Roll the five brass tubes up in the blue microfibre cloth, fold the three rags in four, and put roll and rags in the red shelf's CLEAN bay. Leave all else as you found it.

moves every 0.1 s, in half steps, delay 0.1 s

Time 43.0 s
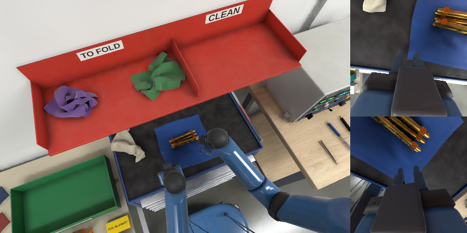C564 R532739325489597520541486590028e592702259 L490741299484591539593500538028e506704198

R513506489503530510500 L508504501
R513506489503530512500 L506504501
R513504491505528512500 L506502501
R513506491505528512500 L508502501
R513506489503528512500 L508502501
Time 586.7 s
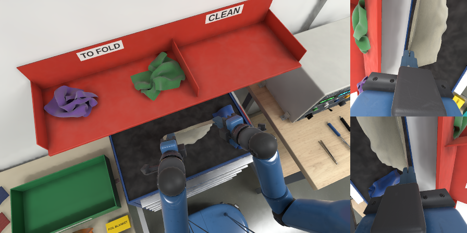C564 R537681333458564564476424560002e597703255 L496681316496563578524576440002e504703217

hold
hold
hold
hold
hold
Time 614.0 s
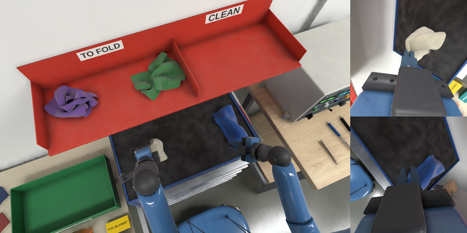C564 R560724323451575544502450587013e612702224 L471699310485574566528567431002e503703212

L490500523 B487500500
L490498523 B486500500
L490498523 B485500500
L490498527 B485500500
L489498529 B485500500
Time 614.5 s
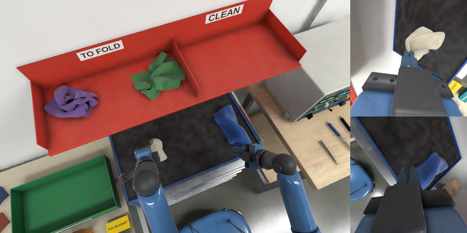C564 R563724315451575544502450587013e615702217 L471699310485574566528567431002e503702211

L489498529 B484500501
L489500529 B484500501
L489500529 B484500500
L488498527 B484500500
L488498527 B484500500
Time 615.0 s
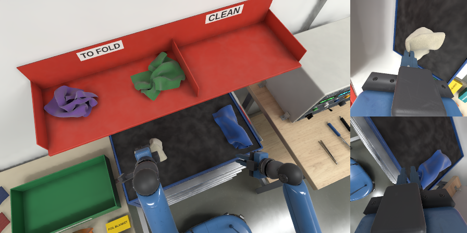C564 R566724307451575544502450587013e619702209 L471699310485574566529567431002e504700210

L488500527 B485500500
L488498527 B485500500
L490500527 B485500500
L490500525 B486500500
L490498521 B488500500
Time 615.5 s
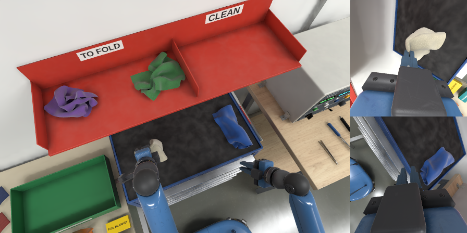C564 R569724299451575544502450587013e622702201 L471699310485574565529567431002e504698208

L492498521 B489500500
L494500519 B490500500
L493500517 B491500500
L493500515 B492500500
L495500512 B493500500
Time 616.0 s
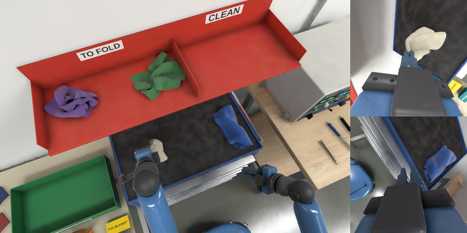C564 R571724294451575544502450587013e624702196 L471699310485574566529567431002e505696207

L497498508 B495500500
L499498506 B497500500
L498500504 B498500500
hold
hold
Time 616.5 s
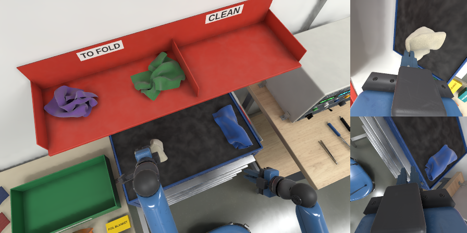C564 R572724292451575544502450587013e625702193 L471699309484574566529567431002e505695206

hold
hold
hold
hold
R492496501499502506523 L508492501
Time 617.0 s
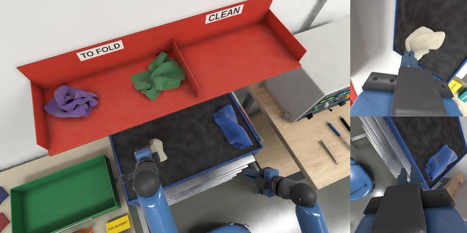C564 R572724292451575544502450587013e625702193 L471699310484574566529567431002e505695206

R480490502495506512500 L514482501
R472484502494508519500 L522474502502500500500
R466482503492510523500 L528470503502502500500
R464480503490512523500 L530466503
R464480503490512525500 L530466503502500500500
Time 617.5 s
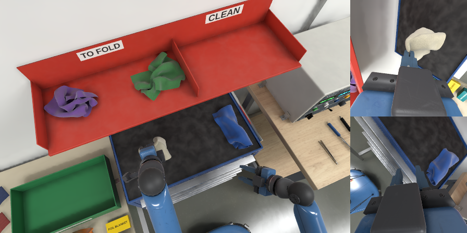C564 R565721293443570543515457589036e625702195 L476693310485573566528568432002e506695208

R464480503490510525500 L528466503
R464480503492510525500 L528466501502502500500
R464480503492510525500 L530466503
R464480503490510525500 L530468503502502500500
R464480505490512525500 L530466503
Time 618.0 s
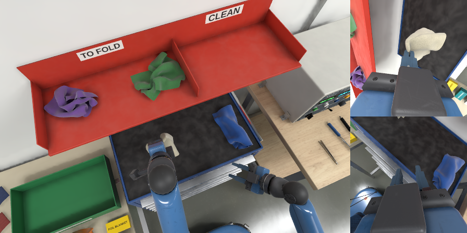C564 R555715294432559544533471590036e625703197 L485684311485572568528569433002e508693212

R464480505492512525500 L528466503502500500500
R464480503492510525500 L528466501502500500500
R464480503490510525500 L528466501
R466478503490512525500 L530466503502502500500
R466480503492510523500 L528468503
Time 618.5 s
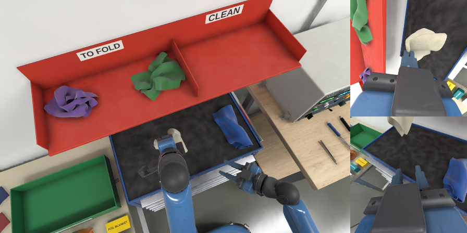C564 R545710295425546547548489587036e626703199 L493674312486571569527570434002e511691216

R472484502494508519500 L524474502
R480486502495506514500 L518480502
R490492501497504508500 L510490501
L502496500502500500500
hold
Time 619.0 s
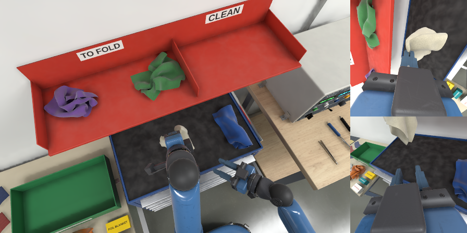C564 R539707296422538550554500584036e626703200 L498669313486570570527570434002e513689220

hold
hold
hold
hold
hold
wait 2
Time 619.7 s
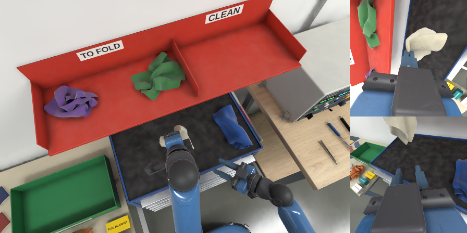C564 R539707296422538550554500584036e626703200 L498669312486570570527571435002e513689220

hold
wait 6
R487496509507502505500 L506496501
R472494521511504511500 L514494505
R458492528514504517500 L523492510
R449490531518506520500 L527490512
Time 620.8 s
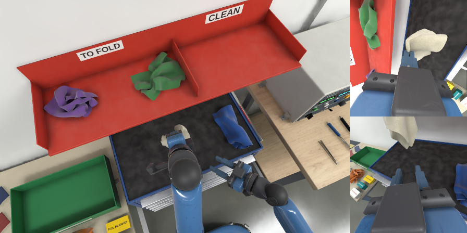C564 R535706299421530553556499583036e625703202 L500668313486570570527571435002e513689221

R449490531520508520500 L529488511
R452490526518510520500 L527488512
R456488522518510520500 L529488511500502500500
R459490518518512518500 L529488509
R465490515518514518500 L529488509
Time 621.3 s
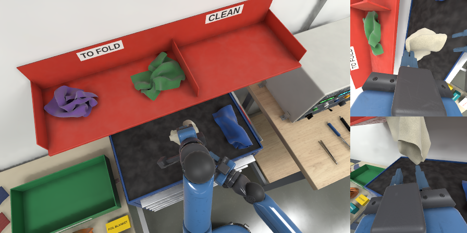C564 R522703307423505563563496577036e621704209 L508665317487570570527571434002e517686224

R469492513516514519500 L527488512
R473492508516514519500 L523490510
R474492504516514517500 L515494507
R478494500516516517500 L508496503
R482494496516516517500
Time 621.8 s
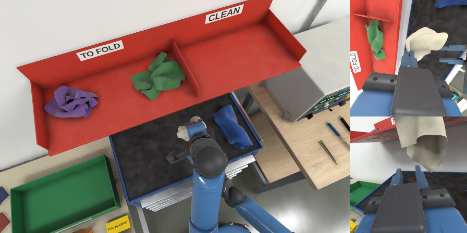C564 R513701309433481572574497567036e614704215 L513663319487570570527571434002e520684227

R487496493515518515500
R491498491515518515500
R495498488511514511500
R497498490509510507500
R499498494505506506500
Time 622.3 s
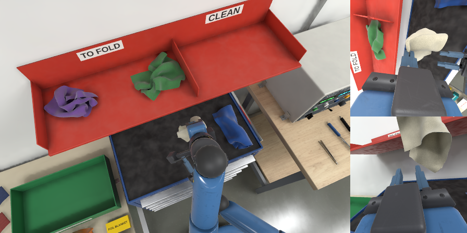C564 R511700307448464578583499555036e607703219 L513663319487570570527571434002e521684228

hold
hold
hold
hold
hold
hold
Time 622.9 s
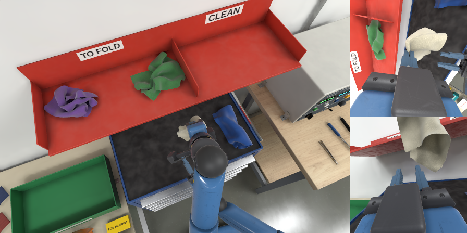C564 R511700306450462578584500554036e606703220 L514663319487570570527571434002e521684228

hold
hold
hold
hold
hold
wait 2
